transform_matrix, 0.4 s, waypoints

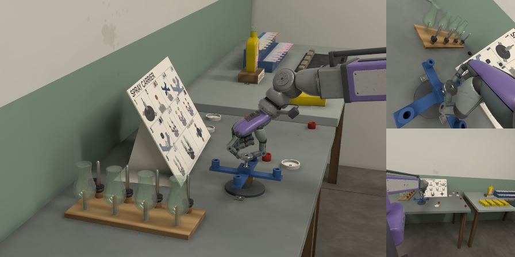R 570 -274 88, 0 0 -100, 99 17 0, 11, tips 18 25 104, 18 70 105, 7 32 73, -8 29 66, -17 31 59. Base. Camera 802 1278 720, -5 -94 -33, -100 5 2
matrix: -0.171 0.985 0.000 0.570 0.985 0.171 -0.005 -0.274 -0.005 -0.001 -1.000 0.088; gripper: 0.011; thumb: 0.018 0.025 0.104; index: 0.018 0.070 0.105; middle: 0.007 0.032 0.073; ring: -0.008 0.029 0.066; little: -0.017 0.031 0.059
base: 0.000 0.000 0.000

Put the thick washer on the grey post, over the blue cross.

matrix: -0.170 0.985 0.000 0.570 0.985 0.170 -0.005 -0.274 -0.004 -0.001 -1.000 0.083; gripper: 0.000; thumb: 0.018 0.029 0.102; index: 0.018 0.067 0.104; ring: -0.008 0.030 0.065
